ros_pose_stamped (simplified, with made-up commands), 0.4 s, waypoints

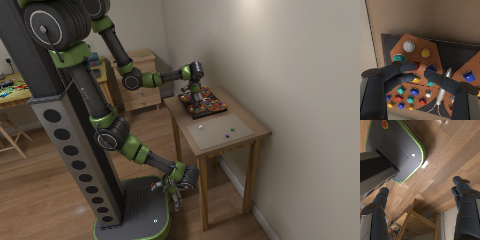R 257 -248 631, -29 8 -95, 73 -63 -28, 126, tips 0 -75 146, 12 74 147, -12 74 147. L 504 232 820, 4 -16 -99, -21 96 -17, 15, tips 0 15 128, 12 -17 131, -12 -17 131. Base. Camera 329 -868 1505, 5 81 -58, 99 -12 -9
right_pose: {position: {x: 0.2568, y: -0.2481, z: 0.6309}, orientation: {x: -0.894, y: -0.420, z: 0.115, w: 0.101}}
right_gripper: {position: 0.1261}
right_thumb: {thumb_x: 0.0000, thumb_y: -0.0748, thumb_z: 0.1456}
right_index: {index_x: 0.0115, index_y: 0.0736, index_z: 0.1467}
right_middle: {middle_x: -0.0115, middle_y: 0.0736, middle_z: 0.1467}
left_pose: {position: {x: 0.5039, y: 0.2323, z: 0.8199}, orientation: {x: -0.109, y: 0.991, z: -0.083, w: 0.011}}
left_gripper: {position: 0.0154}
left_thumb: {thumb_x: 0.0000, thumb_y: 0.0154, thumb_z: 0.1283}
left_index: {index_x: 0.0115, index_y: -0.0171, index_z: 0.1307}
left_middle: {middle_x: -0.0115, middle_y: -0.0170, middle_z: 0.1311}
base: {forward: 0.0000, left: 0.0000, turn_left: 0.000}

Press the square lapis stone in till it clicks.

right_pose: {position: {x: 0.2569, y: -0.2476, z: 0.6314}, orientation: {x: -0.894, y: -0.420, z: 0.116, w: 0.101}}
left_pose: {position: {x: 0.4964, y: 0.2466, z: 0.8334}, orientation: {x: -0.109, y: 0.990, z: -0.086, w: 0.010}}
left_gripper: {position: 0.0255}
left_thumb: {thumb_x: 0.0000, thumb_y: 0.0244, thumb_z: 0.1330}
left_index: {index_x: 0.0115, index_y: -0.0161, index_z: 0.1307}
left_middle: {middle_x: -0.0115, middle_y: -0.0162, middle_z: 0.1309}
